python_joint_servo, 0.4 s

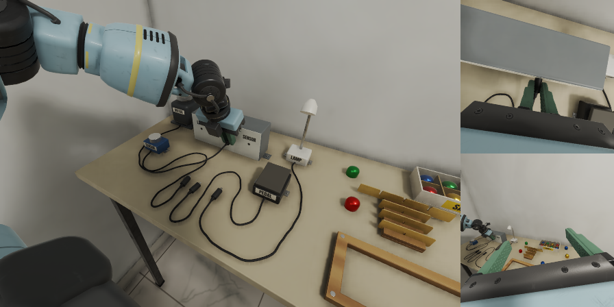R joints 20 70 86 142 -75 68 15, 322 -349 1230, 90 42 -7, 43 -89 18, 110. L joints -20 138 39 96 -84 48 49, 631 320 901, 42 1 -91, 4 -100 0, 13. Torso joints 329. Base. Head 33 38. Camera 210 46 1242, 66 42 -62, 54 -84 0
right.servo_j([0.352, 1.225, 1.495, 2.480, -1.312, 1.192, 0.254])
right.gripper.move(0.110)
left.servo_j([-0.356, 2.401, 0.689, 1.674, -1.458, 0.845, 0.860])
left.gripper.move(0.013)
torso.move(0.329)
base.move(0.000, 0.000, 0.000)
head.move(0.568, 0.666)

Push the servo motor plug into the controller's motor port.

right.servo_j([0.347, 1.228, 1.487, 2.478, -1.319, 1.184, 0.254])
left.servo_j([-0.379, 2.415, 0.696, 1.634, -1.453, 0.832, 0.842])
left.gripper.move(0.000)
